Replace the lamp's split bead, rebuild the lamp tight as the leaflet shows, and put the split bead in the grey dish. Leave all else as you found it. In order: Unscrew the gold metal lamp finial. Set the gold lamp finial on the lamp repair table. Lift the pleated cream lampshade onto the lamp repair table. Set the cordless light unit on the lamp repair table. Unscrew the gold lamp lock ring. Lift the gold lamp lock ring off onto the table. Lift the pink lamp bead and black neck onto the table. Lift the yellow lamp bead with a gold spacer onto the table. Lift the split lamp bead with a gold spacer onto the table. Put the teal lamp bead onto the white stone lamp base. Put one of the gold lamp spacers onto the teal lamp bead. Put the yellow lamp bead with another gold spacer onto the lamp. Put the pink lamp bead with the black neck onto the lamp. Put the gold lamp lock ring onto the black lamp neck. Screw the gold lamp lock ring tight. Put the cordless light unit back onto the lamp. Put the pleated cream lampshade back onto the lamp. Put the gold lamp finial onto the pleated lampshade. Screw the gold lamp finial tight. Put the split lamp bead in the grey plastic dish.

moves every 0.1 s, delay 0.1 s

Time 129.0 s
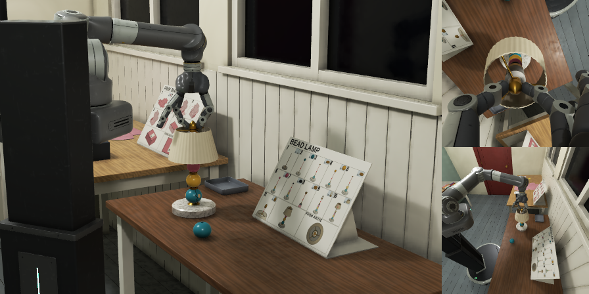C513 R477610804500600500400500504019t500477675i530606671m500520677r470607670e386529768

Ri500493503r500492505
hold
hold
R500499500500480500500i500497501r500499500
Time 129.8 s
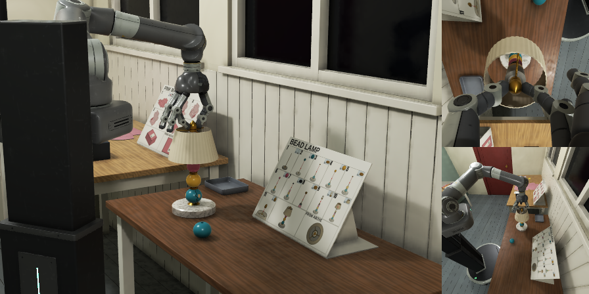C513 R477609804500600500422500437019t500478675i530595676m500520677r470597675e389517766

R500498500500447500500r500497501e511476494
R500498500500447500500
R500499501500447500500
R500499501500447500500
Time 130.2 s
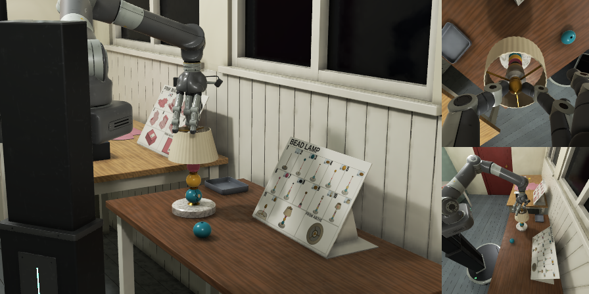C513 R477609804500600500484500401019t500478675i530595676m500520677r470595676e393509763

R500499500500447500500
R500499501500447500500
R500499501500447500500
R500498501500447500500e518480490
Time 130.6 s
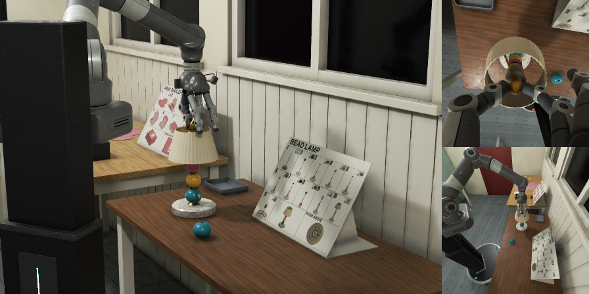C513 R477609804500600500562499422019t500478675i530595676m500520677r470594676e400498759

R500499501500448501500
R500499501500447501500
R500498500500447500500
R500499500500447500500e517486489
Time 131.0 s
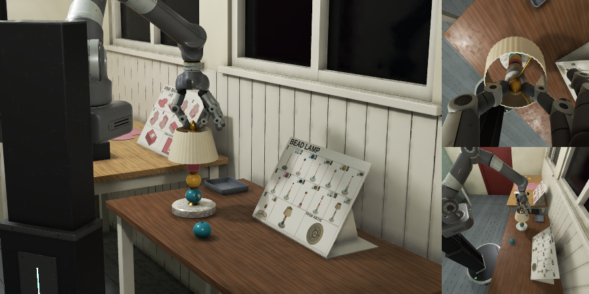C513 R477609804500600500600500504019t500478675i530595676m500520677r470594676e411487753

R500499501500447501500
R500499501500447501500
R500499501500447500500
R499499500500447500500
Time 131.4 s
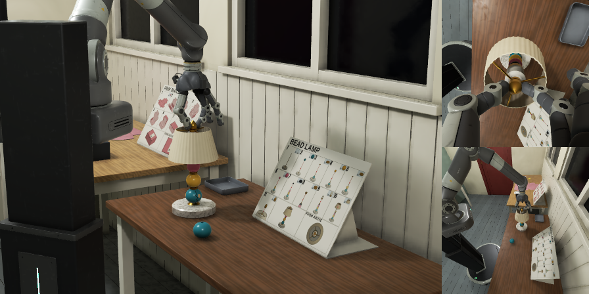C513 R477609804500600500572500570019t500477675i530595676m500520677r470594676e418483749

R499499500500447500500e517492490
R499499500500447501500
R499499500500447501500
R500499500500447500500
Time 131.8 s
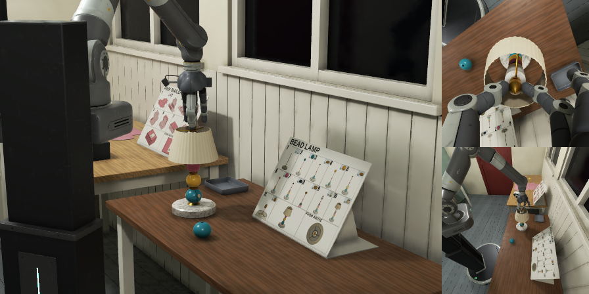C513 R477609804500600500496500600019t500477675i530595676m500520677r470594676e427479745

R499499500500448500500e515496492
R499499500500447500500
R500499500500447500500
R500499500500447500500
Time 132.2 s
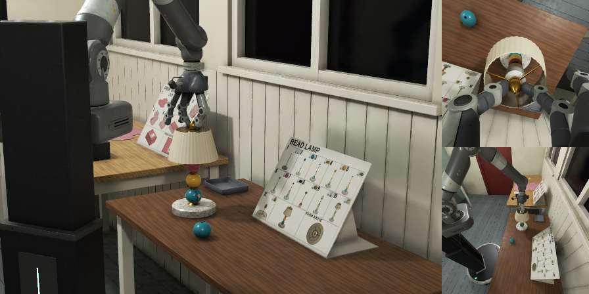C513 R477609804500600500424500565019t500477675i530595676m500520677r470594676e434477740

R500499500500448501500
R500499500500450501500e514500493
R500499500500456500500t500509497m500486495
R500499500500474500500t500503499m500495498
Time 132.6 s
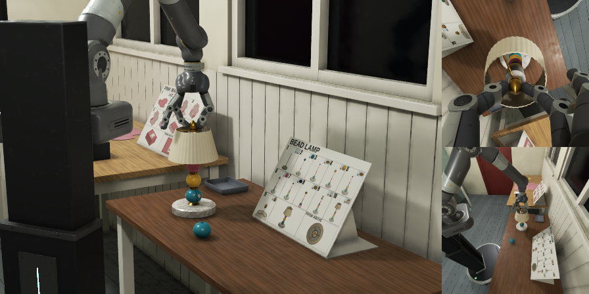C513 R477609804500600500400500491019t500477675i530595676m500520677r470594676e442477737

R500499500500491500500t500499500m500501500
Rt500498500m500502500
Rt500496500m500502500
Rt500496500m500503500
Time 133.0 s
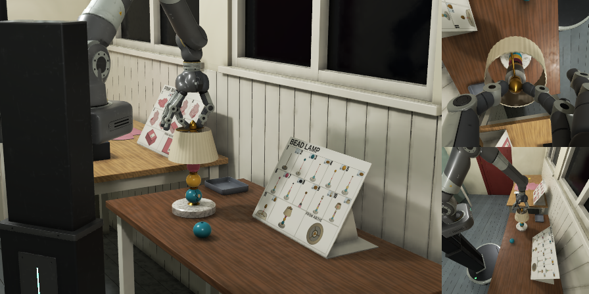C513 R477609804500600500403500475024t500475676i530595676m500522678r470594676e443477736

hold
Ri500513493m500503500r500514493
Rt500499500i500520489r500517491
Rt500499500i500518490r500517490
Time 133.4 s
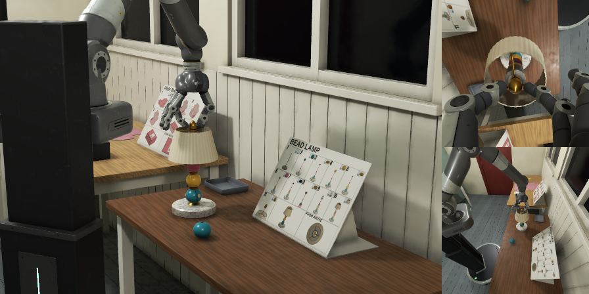C513 R477609804500600500403500475029t500472676i530601673m500525678r470601673e443477736

R500501500i500515490m500501500r500516489
Ri500512491r500514490
Rr500511492
Ri500506495r500506495
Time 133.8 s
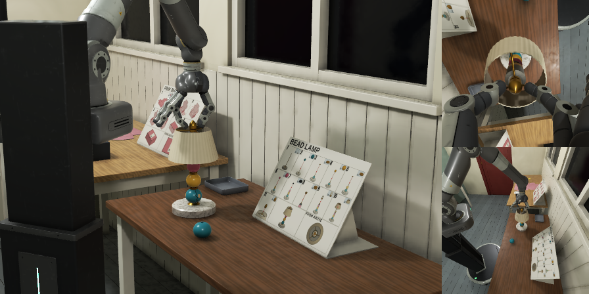C513 R477609804500600500403500475031t500472676i530621660m500526678r470621660e444477736

hold
R500500499500509500500
R500500499500523500500r500502498
R499500500500537500500
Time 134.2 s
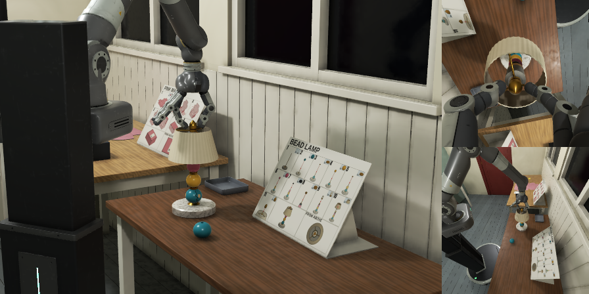C513 R477609804500600500401500486031t500472676i530624657m500526678r470623659e443477736

R499500500500547500500
R500500500500551500500
R500500500500553500500
R500500500500553500500e481503510
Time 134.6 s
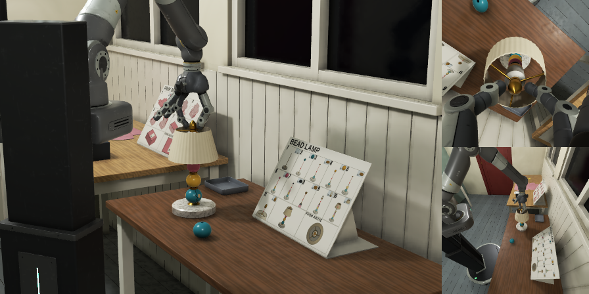C513 R477609804500600500417500556031t500472676i530624657m500526678r470623659e438477739

R500499500500552500500
R500499500500553500500
R500500499500553500500
R500500500500553500500
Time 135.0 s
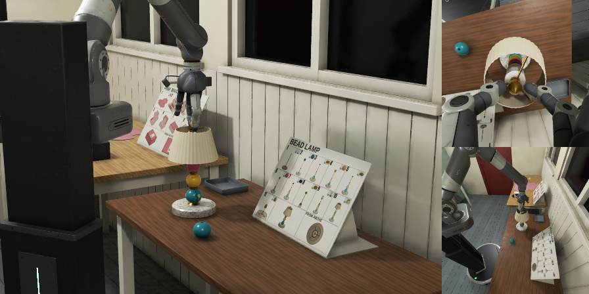C513 R477609804500600500487500599031t500472676i530624657m500526678r470623659e430478743

R500500500500552500500e479507511
R500500500500552500500
R499500500500553500500
R500500500500553500500
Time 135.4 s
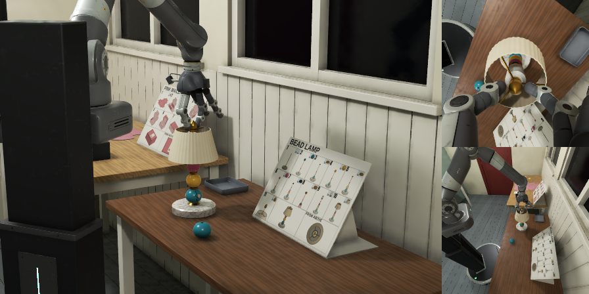C513 R477609804500600500564500577031t500472676i530624657m500526678r470623659e421481747

R500500499500553500500
R500500500500552500500
R500501500500552500500e478516513
R500501500500553500500
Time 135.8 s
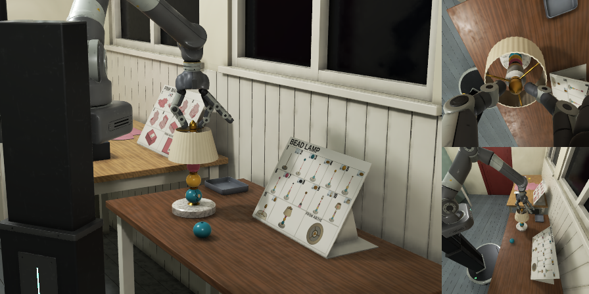C513 R477609804500600500600500494031t500472676i530624657m500526678r470623659e410488753

R500500500500553500500
R500500500500552500500
R500500499500553500500
R500500500500553500500
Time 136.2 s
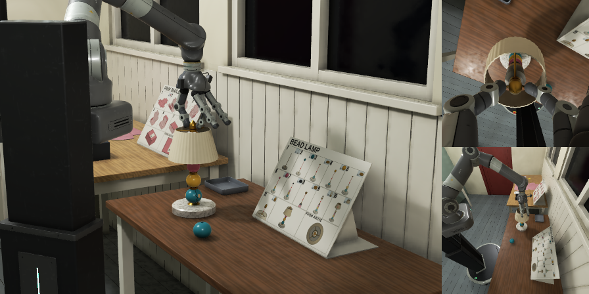C513 R477609804500600500570500429031t500472676i530624657m500526678r470623659e403494757

R500500500500552500500e482525511
R500501500500553500500
R500501500500553500500
R500500500500553500500
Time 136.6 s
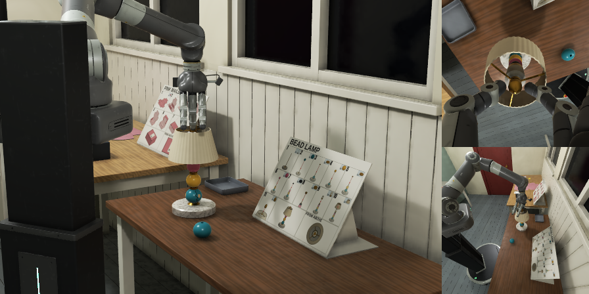C513 R477609804500600500494500400031t500472676i530624657m500526678r470623659e395504762

R501500499500552500500
R501501499500552500500
R500501500500553500500e490530508
R500500500500549500500
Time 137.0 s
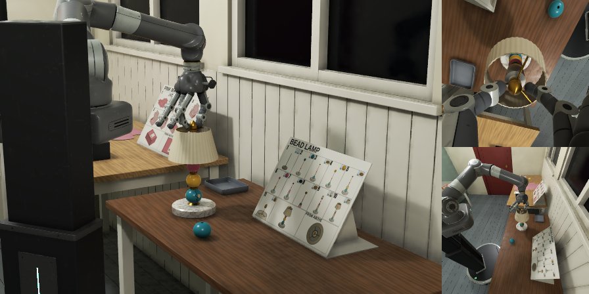C513 R477609803500600500416500446031t500472676i530624657m500526678r470623659e388519766

R500500500500541501500
R500500499500528501500t500508500m500495500r500502498
R500500500500511500500t500510500
R500500500t500505500m500495500
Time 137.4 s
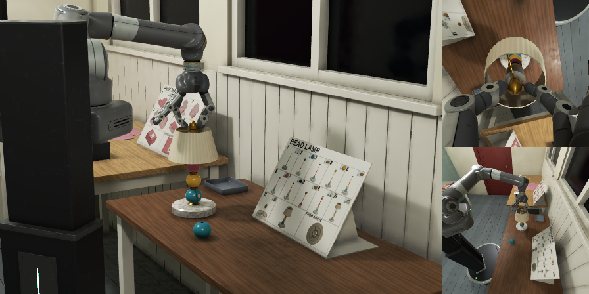C513 R477609803500600500401500487027t500474676i530624657m500525678r470622659e387525767

Rt500499500m500495500
Rt500501500m500499500
Rt500506498i500499501m500495498r500502498
Rt500510497i500496504m500490496r500498502
R500501500500489500500t500512496i500491507m500486495r500494505
R500500500500470500500i500491507r500492507
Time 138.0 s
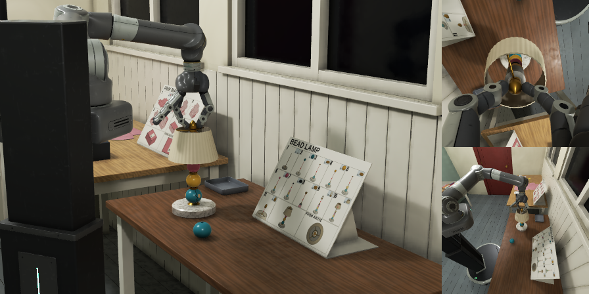C513 R477609803500600500401500486020t500477676i530624658m500521678r470621660e386525767

R500500500500456500500i500492506r500491506e507479496
R500500500500449500500i500492506r500493505
R499500500500447500500i500492505r500493504
R499500499500447500500i500492505r500492505
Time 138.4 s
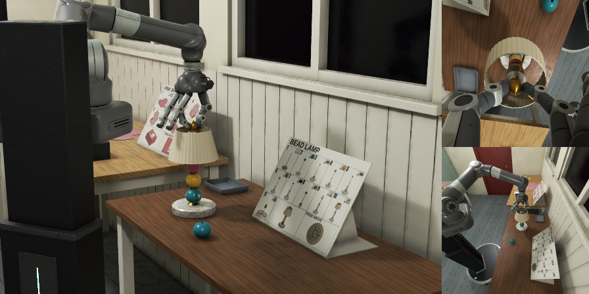C513 R478609804500600500435500424019t500478676i530612667m500520678r470610668e391513764

R499500499500447500500i500492505
R499500499500447500500i500492505r500493504
R499500499499447500500i500492504e514478492
R500500499499447500500
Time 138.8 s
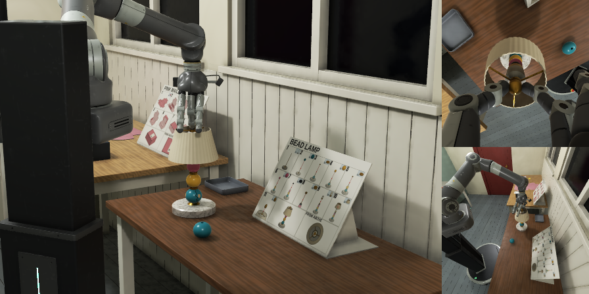C513 R477609804500600501502501400019t500478676i530603672m500520678r470603673e395504761

R499500499500447500500r500497501
R499500499500447500500i500496501
R500500498500447500500r500497501
R500500498500447500500r500496501e519483490
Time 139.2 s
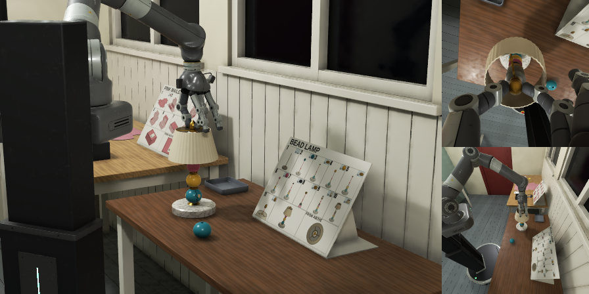C513 R477609804500600500575500434019t500478676i530597675m500521678r470598675e403494757

R500500499500447500500
R500500499499447500500
R500500498499447500500
R501500499500447500500
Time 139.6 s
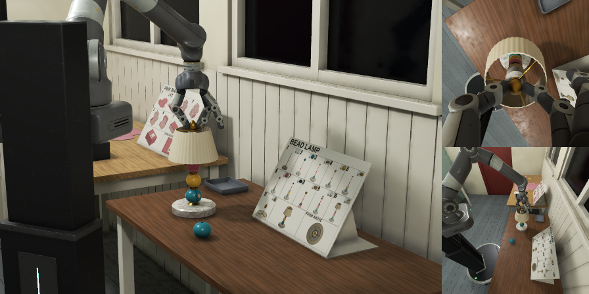C513 R477609804500600500598500522019t500478676i530594676m500521678r470594676e414485751

R501499499500447501500e519489490
R501499499500447500500
R501500499500447500500
R500500499500447500500
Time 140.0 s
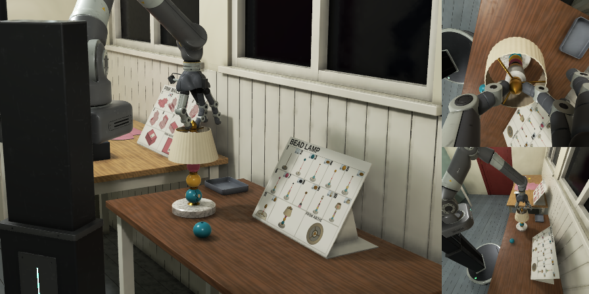C513 R477609804500600500558500582019t500478676i530594676m500521678r470594676e420481747

R501500500500448500500
R501499500500448500500
R500500500500447500500e516496491
R500500500500447500500
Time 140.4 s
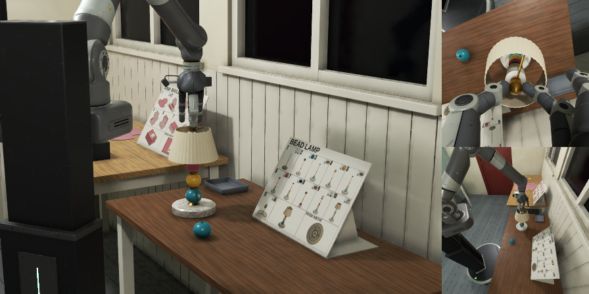C513 R477609804500600500479500598019t500478676i530594676m500521678r470594676e430478743

R500499500500447500500
R500500500500447500500
R500500500500447500500
R500499500499447500500e514500493
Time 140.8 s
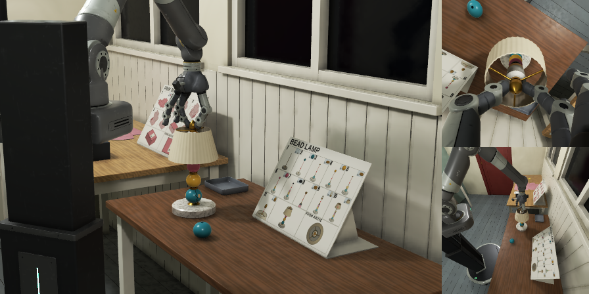C513 R477609803500600500408500540019t500478676i530594676m500521678r470594676e439476737

R500500500499449500500
R499500500500452501500
R499499500500464501500t500505499m500493498
R499500500500483500500t500501500m500500501
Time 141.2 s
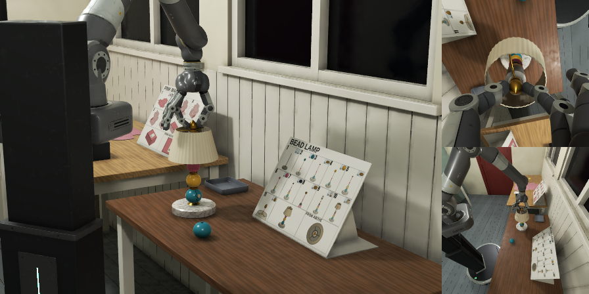C513 R477609804500600500404500472019t500478676i530594676m500521678r470594676e444477735

Rt500499500m500502500
Rt500497500m500503500
Rt500496499m500504499
Rt500496500i500502499r500502499
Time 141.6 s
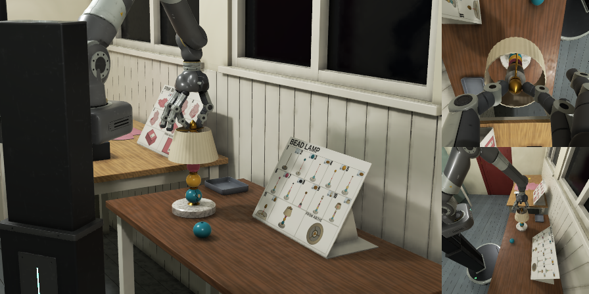C513 R477609804500600500409500458023t500476676i530594676m500523678r470594676e445477734

Rt500496500
Ri500512494r500512494
R501500499500511500500i500519489m500501500r500519489
R501500500500530500500i500518490r500518490
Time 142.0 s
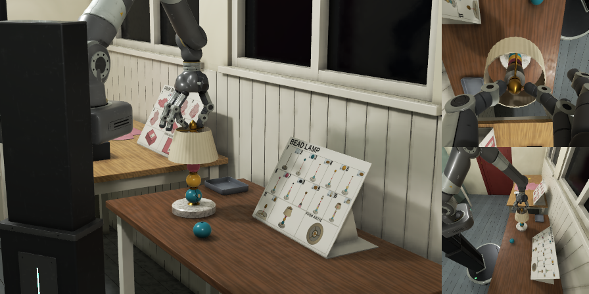C513 R477609804500600500409500458030t500472676i530597674m500526678r470597674e445477734

R500499500500544500500i500517488r500517488e485499508
R500499500500551500500i500512491r500512491
R500500500500553500500i500509493r500509493
R500500500500553500500
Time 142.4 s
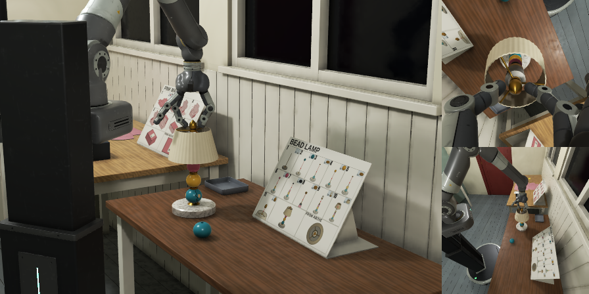C513 R477609804500600500402500519032t500471676i530619661m500526678r470619661e440477737

R500500500500553500500
R500500500500553500500r500501499e480503510
R500500500500552500500
R500500500500552499500
